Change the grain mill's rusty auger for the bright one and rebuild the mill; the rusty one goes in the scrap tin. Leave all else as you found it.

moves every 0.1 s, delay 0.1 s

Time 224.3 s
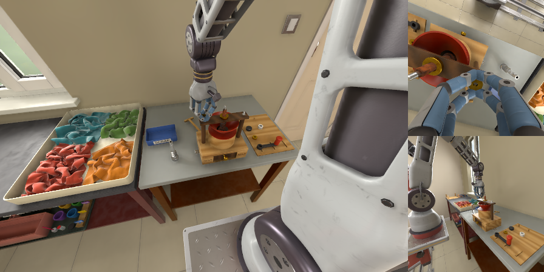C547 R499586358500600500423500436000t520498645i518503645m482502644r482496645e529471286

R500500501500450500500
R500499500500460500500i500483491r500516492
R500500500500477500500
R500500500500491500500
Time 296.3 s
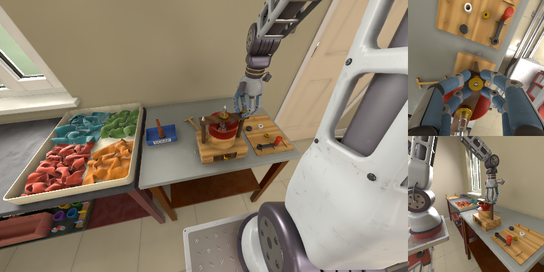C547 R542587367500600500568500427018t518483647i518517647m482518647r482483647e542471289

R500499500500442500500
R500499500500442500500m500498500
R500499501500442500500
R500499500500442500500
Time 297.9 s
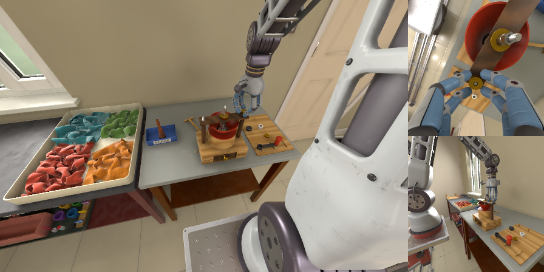C547 R542586367500600500425500566016t518485647i518516647m482516647r482484647e542471289

R500500500500442500500
R500500500500442500500
R501500500500442500500
R500500500500442500500
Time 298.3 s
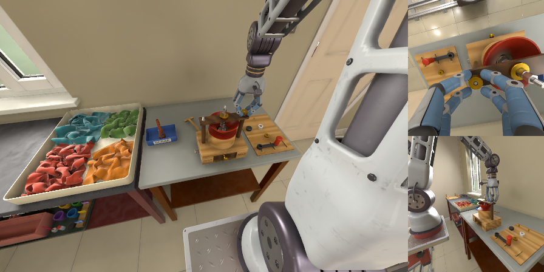C547 R542586367500600500401500489016t518485647i518516647m482516647r482484647e542471289

R500501500500442500500
R500501500500443500500
R500501500500446500500
R500501500500452500500
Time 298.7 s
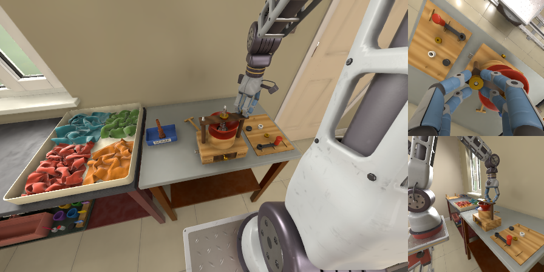C547 R542586367500600500449500414016t518485647i518516647m482516647r482484647e542471289

R500500500500470500500
hold
R500500500500498500500
hold
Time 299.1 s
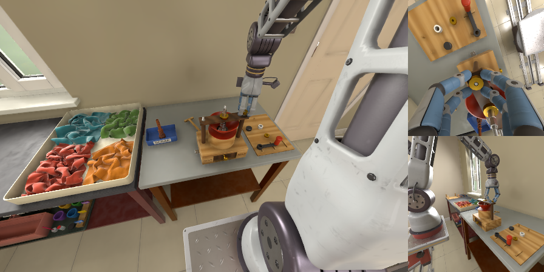C547 R542586367500600500483500401016t518485647i518516647m482516647r482484647e542471289

hold
R500500500500502500500t500502500i500498500m500498500r500502500
R500500500500505500500t500506500i500495500m500494500r500505500
R500500500500511500500i500495500
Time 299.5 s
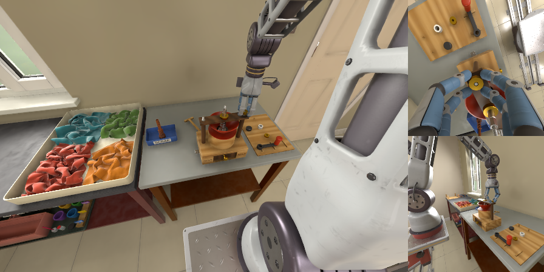C547 R542586367500600500481500402013t518486647i518515647m482515647r482485647e542471289

R500500500500519500500t500506500i500495500m500494500r500505500
R500500500500534500500t500506500i500495500m500494500r500505500
R500500500500549500500t500501500i500495500m500497500r500505500
R500500500500556500500i500495500m500499499r500505500
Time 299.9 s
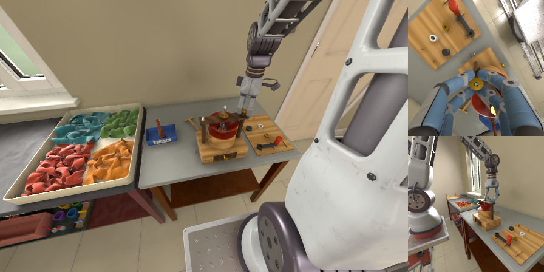C547 R542586367500600500455500411003t518491647i518510647m482510647r482490647e542471289

R500500500500558499500t500504498i500496498m500495497r500504498
R500500500500558499500t500511496i500490495m500487494r500510495
R500500500500558500500t500516493i500484491m500480491r500516491
R500500500500558500500t500515492i500482490m500480490r500518490
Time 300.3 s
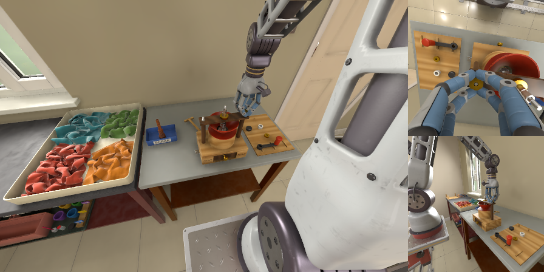C547 R542586367500600500404500472000t519493647i518506646m482507646r482494646e542471289

R500500500500558500500t500514493m500480490r500517491
R500499500500558500500
R500499500501558500500
R500500500501558500500
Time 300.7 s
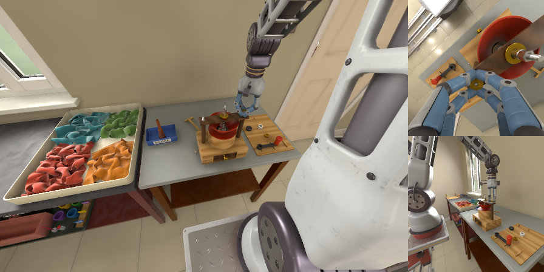C547 R542586367500600500415500552000t519495646i518506646m482506646r482495645e542471289

R500500500500558500500
R500499500500558500500t499510495i500487494m500486493r500511494
R500499500500558500500t499511494i500486492m500484491r500513493
R500500500500558500500t499510495i500487494m500486493r500512494
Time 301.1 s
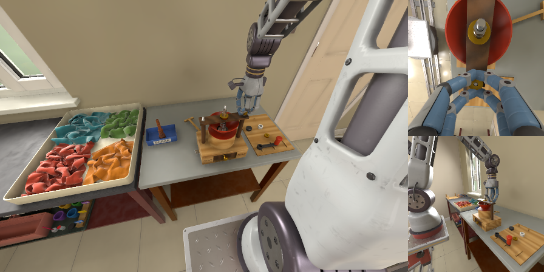C547 R542587367500600500481500598000t520497646i518504645m482503645r482497644e542471289

R500500500500558500500t499511494i500486492m500484491r500513493
R500499500500558500500t499510495i500487494m500486493r500512494
R500499500500558500500t499512494i500485492m500484491r500513493
R500500500500558500500m500483491r500514493
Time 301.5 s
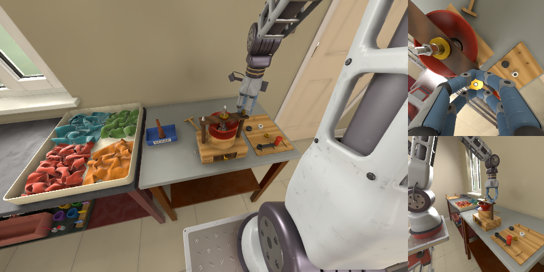C547 R542587367500600500560500580000t520497646i518504645m482503645r482497644e542471289

R499500500500558499500t499511495i500486493m500485492r500512494
R499500500500558499500t499512494i500484492m500483491r500514493
R500500500500558500500
R500500500501558500500r500515492
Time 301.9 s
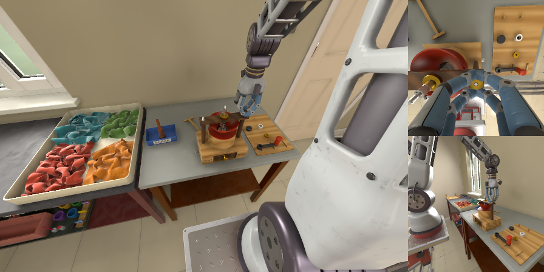C547 R542587367500600500600500499000t520497646i518504645m482504645r482497644e542471289

R500500500500558500500
R500500500500558500500t499512493
R500500500500558500500t499510495i500486493m500485492r500512494
R500500500500555499500t499512494i500485492m500483491r500514493
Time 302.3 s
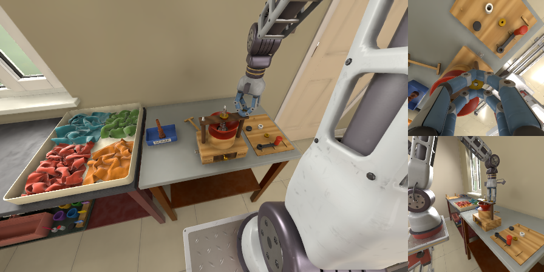C547 R542587367500600500566500425000t520497646i518504645m482503645r482497644e542471289

R500500500500548499500i500484491r500515492
R500500500500530500500t499511495i500486493m500485493r500512494
R500500500500512500500t499509496i500489495m500488494r500510496
hold
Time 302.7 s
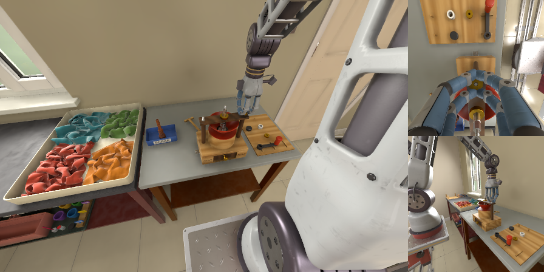C547 R542587367500600500516500401000t520497646i518504645m482503646r482497645e542471289

Rr500510495
Rr500510495
R500500500500498500500t499504497i500494497m500494496r500505497
R500500500500495500500t499494499i500504499m500504499r500495500
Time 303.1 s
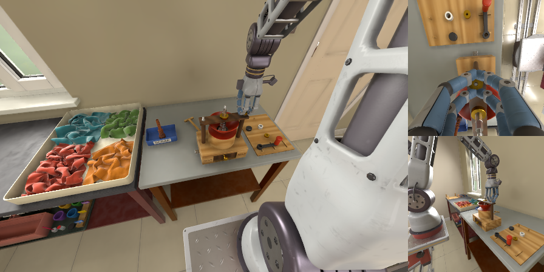C547 R542587367500600500517500401000t520497646i518504645m482503645r482497645e542471289

R500500500500489500500t499488500i500511501m500512501r500488501
R500500500500481500500t499487501i500512501m500513502r500488502
R500499500500466500500t499489501i500511502m500512502r500489502
R500499500500452500500t499497501i500505501m500505501r500495501
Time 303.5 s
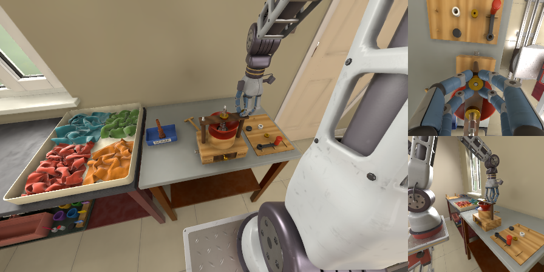C547 R542587367500600500537500407013t519485646i518514646m482513646r482486646e542471289

R500499500500444500500i500501500m500501500r500499500
R500499500500442500500t500502500i500499500
R500499500500442500500m500499500r500501500
R500499500499442500500i500499500
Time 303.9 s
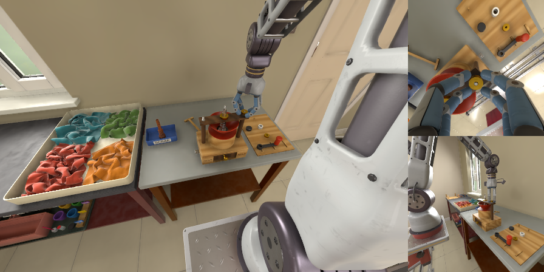C547 R542586367500600500596500471016t518484647i518516646m482516647r482484646e542471289

R500499500499442500500
R500500500500442501500
R500500500500442501500
R500500500500442500500
